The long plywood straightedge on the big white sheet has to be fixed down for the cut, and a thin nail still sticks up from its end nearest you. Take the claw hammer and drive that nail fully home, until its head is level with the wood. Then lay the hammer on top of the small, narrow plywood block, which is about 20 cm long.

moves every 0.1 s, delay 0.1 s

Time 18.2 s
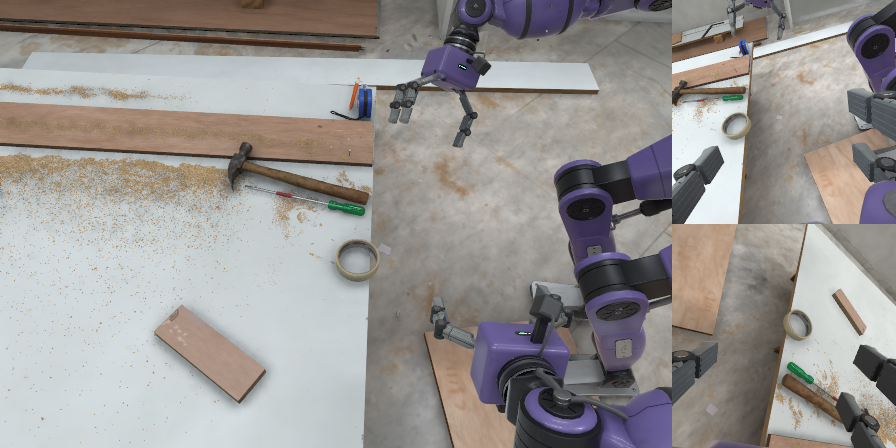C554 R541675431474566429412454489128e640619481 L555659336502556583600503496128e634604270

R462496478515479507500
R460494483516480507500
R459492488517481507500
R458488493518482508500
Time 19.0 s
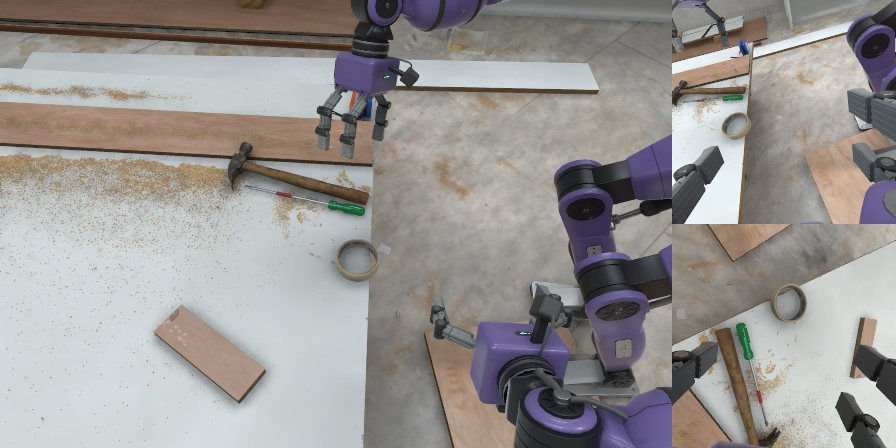C554 R507666424489591461445462426128e589607480 L555660336502556583600503496128e634604270

R457471514520490508500e458472497
R458469516519491508500e462471497
R460467518518493508500e466471496
R463465518517494507500e470471496
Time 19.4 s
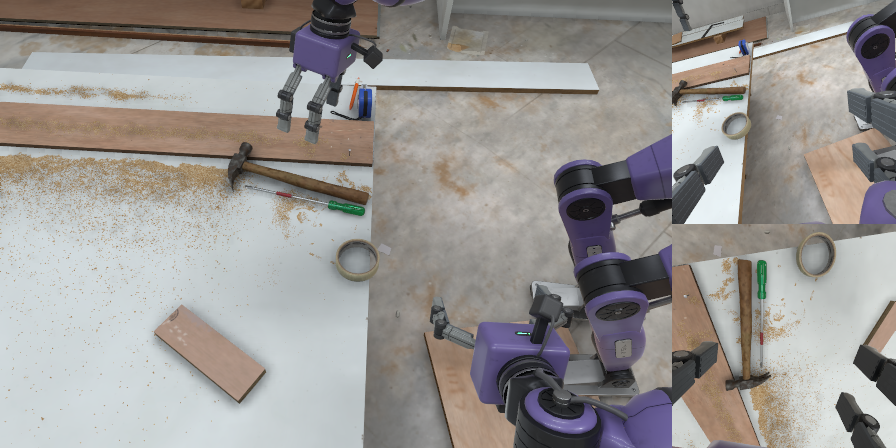C554 R487653430482597487462480410128e571594478 L555659336502556583600503496128e634604270

R467464518516495507500e474472497
R470465518515497506500e478474497
R474467516513498506500e481477497
R478470514512498505500e485480498
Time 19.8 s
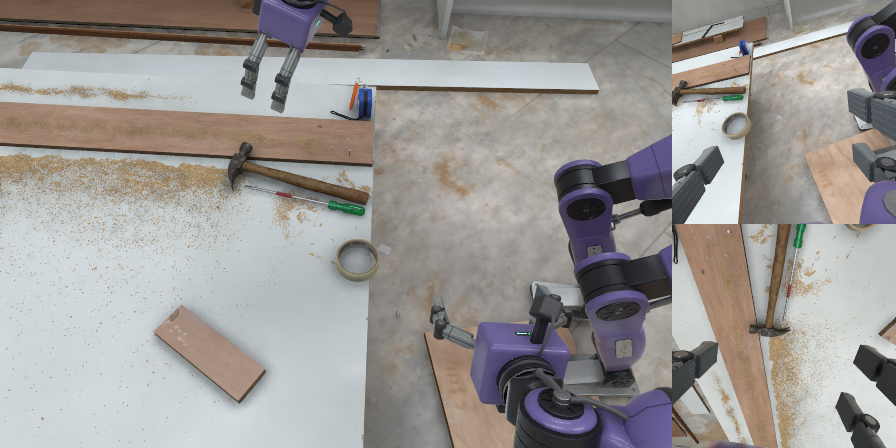C554 R472636439471595510469501405128e561583477 L555659336502556583600503496128e634604270

R482474513510499504500e488483498
R486479510507499503500e491486498
R490484507505499503500e494490499
R494490504504500502500e496494500
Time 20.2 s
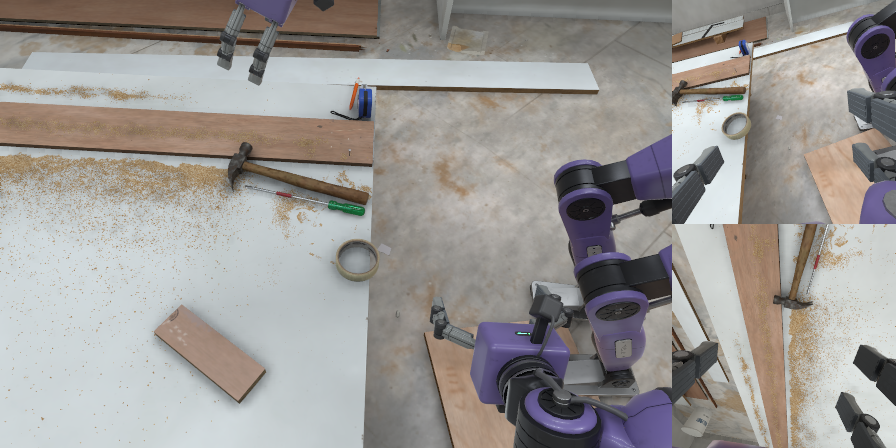C554 R465626443466592521470511405128e557576476 L555659336502556583600503496128e634604270

R497496501
hold
hold
hold
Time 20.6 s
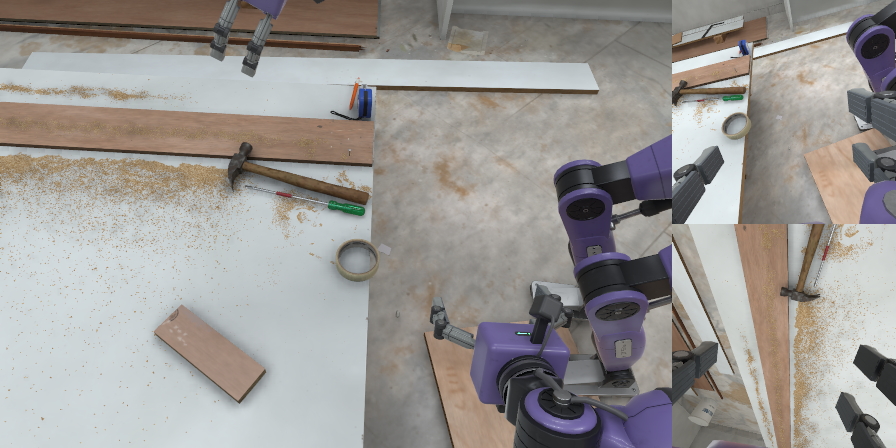C554 R464625444466591523470512405128e556576476 L555659336502556583600503496128e634604270

R501502500 L500502500
R501506500e501510498 L500505500e498501497
R500512500e501520497 L501510500e497503494
R500517500e500526497 L501515500e497508493
R500519500500500500500e499529498 L500519500e497513494
